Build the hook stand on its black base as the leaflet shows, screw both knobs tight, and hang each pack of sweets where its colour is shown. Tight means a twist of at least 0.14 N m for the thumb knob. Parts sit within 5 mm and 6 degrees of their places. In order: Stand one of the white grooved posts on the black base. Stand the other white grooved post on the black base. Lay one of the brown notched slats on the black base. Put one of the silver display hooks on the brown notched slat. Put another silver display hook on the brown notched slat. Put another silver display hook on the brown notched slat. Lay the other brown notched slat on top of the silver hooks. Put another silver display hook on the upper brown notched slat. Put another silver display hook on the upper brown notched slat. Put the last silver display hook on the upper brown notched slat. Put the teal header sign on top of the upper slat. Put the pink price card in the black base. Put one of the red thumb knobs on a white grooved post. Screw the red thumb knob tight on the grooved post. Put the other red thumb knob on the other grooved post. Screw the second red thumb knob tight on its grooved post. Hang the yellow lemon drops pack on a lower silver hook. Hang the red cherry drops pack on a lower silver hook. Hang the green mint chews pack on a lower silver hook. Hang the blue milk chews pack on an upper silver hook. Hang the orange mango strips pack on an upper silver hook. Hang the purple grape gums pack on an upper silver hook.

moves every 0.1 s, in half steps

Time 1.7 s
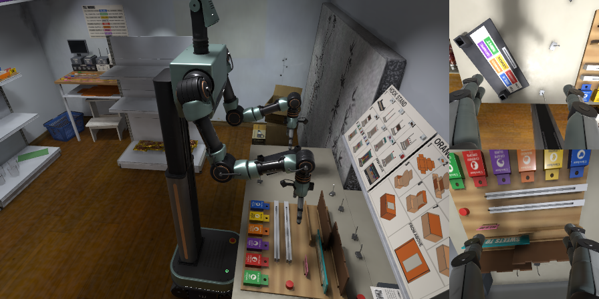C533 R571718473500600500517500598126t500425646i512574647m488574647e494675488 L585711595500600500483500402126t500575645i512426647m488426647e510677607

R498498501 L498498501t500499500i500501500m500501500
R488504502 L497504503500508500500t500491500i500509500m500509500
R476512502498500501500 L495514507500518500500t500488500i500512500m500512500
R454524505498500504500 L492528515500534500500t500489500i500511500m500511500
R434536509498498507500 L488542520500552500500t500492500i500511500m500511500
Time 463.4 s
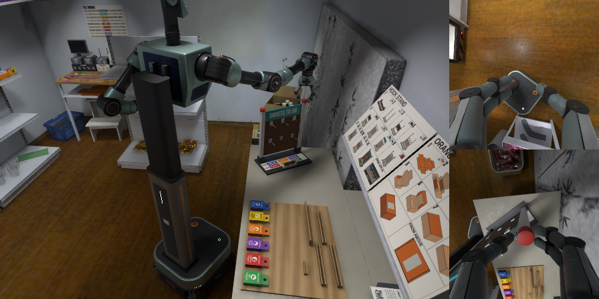C533 R613675650500600500600500491032t500475646i512524647m488524647e552628599 L384728635468593482510522597039t500529646i512472646m488472647e350649591

R499496496500392500500
R497496497500392500500
R497498497500390500500
R497498497500404500500
R497498497500444500500
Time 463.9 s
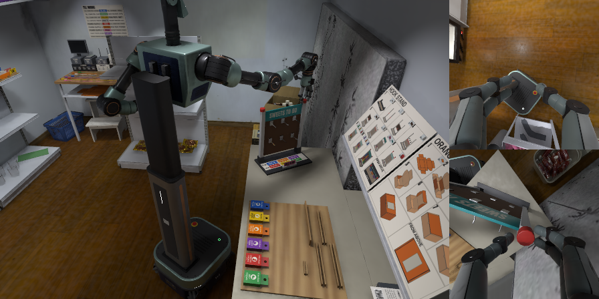C533 R613675649500600500564500577032t500475646i512524647m488524647e552628599 L384728635468593482510522597039t500529646i512472646m488472647e350649591

hold
R499498498
hold
hold
Rt500506500i500494500m500494500
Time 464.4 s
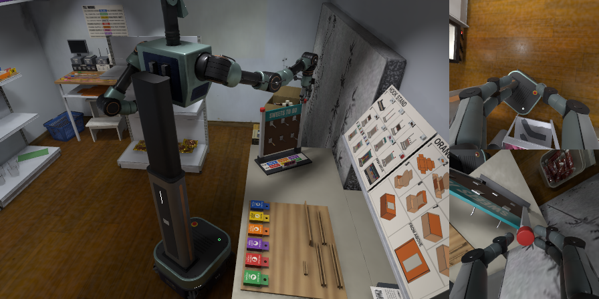C533 R613675649500600500557500582032t500475646i512524647m488524647e552628599 L384728635468593482510522597039t500529646i512472646m488472647e350649591

hold
Rt500506500m500494500
Rt500502499i500499499m500498499
Rt500508497i500494498m500494498
Rt500514494i500489496m500489496
R496498498500514500500t500518493i500487496m500486495
R496496498500554500500
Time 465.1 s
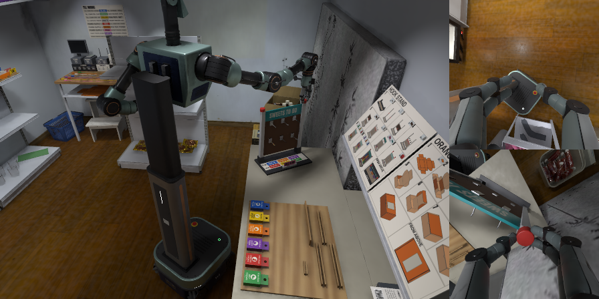C533 R613675649500600500560500580021t500481645i512519646m488519647e552628599 L384728635468593482510522597039t500529646i512472646m488472647e350649591

R494496500500594500500i500487496m500486495
R496496501502614499500
R496496501502618499500
R497496500500618500500
R497496500500618500500
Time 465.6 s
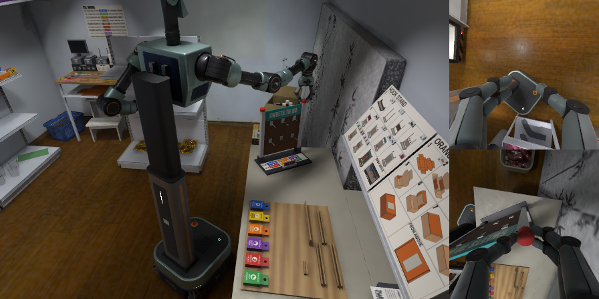C533 R612675650500600500600500495021t500481645i512518647m488519647e552629599 L384728635468593482510522597039t500529646i512472646m488472647e350649591

R499496498500620500500
R499496498500610500500
R499496498500566500500
R496496498
hold
